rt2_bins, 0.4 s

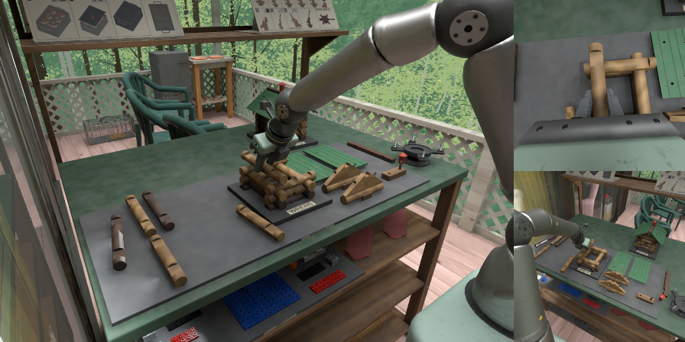R 609 180 120, 51 -1 -86, 0 -100 2, 26. Camera -55 643 504, 75 -50 -44, -55 -83 0

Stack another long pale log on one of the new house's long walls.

0 126 129 117 130 129 128 218
